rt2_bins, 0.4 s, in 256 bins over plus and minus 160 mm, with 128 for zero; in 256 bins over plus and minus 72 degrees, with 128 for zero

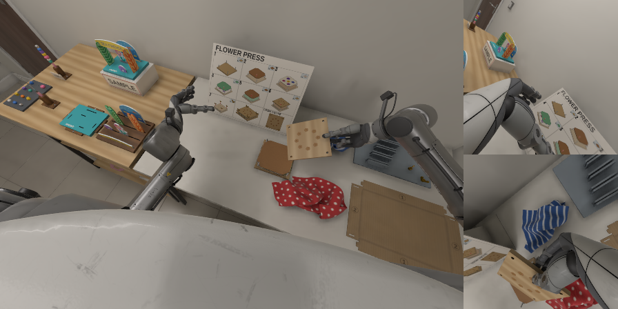R 556 -255 164, -4 91 -42, 28 -40 -87, 4, tips 17 39 134, 25 60 135, 7 59 135, -11 47 60. L 571 213 250, 74 -63 -23, -62 -77 10, 104, tips 9 10 133, 25 -112 135, 6 -113 135, -11 -113 131. Base. Camera 118 11 735, 46 9 -88, 19 -98 0

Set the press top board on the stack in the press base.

0 95 182 91 150 146 109 255 128 128 128 128 128 128 128 128 128 128 128 128 128 128 128 128 128 128 0 128 128 128 128 128 128 128 128 128 128 128 128 128 128 128
